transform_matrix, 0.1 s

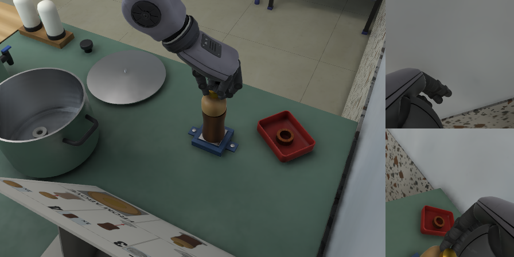R 372 -318 156, -1 1 -100, 100 7 -1, 13, tips 14 30 124, 21 57 125, 5 59 125, -12 43 56, -28 40 51. L 637 -18 204, 0 0 -100, -100 0 0, 96, tips 15 12 123, 26 -105 124, 5 -106 125, -16 -106 122, -40 -102 103. Base. Camera 411 -810 644, -11 62 -78, 99 15 -2
right matrix: -0.071 0.997 -0.010 0.372 0.997 0.071 0.012 -0.318 0.013 -0.010 -1.000 0.156; gripper: 0.013; thumb: 0.014 0.030 0.124; index: 0.021 0.057 0.125; middle: 0.005 0.059 0.125; ring: -0.012 0.043 0.056; little: -0.028 0.040 0.051
left matrix: 0.001 -1.000 -0.001 0.637 -1.000 -0.001 0.000 -0.018 0.000 0.001 -1.000 0.204; gripper: 0.096; thumb: 0.015 0.012 0.123; index: 0.026 -0.105 0.124; middle: 0.005 -0.106 0.125; ring: -0.016 -0.106 0.122; little: -0.040 -0.102 0.103
base: 0.000 0.000 0.000

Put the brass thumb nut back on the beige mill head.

right matrix: 0.366 0.931 -0.008 0.373 0.931 -0.366 0.004 -0.319 0.001 -0.009 -1.000 0.154; gripper: 0.000; thumb: 0.018 0.048 0.118; index: 0.020 0.048 0.122; middle: 0.005 0.053 0.123; little: -0.027 0.040 0.051
left matrix: 0.000 -1.000 0.000 0.637 -1.000 0.000 0.001 -0.018 -0.001 0.000 -1.000 0.204
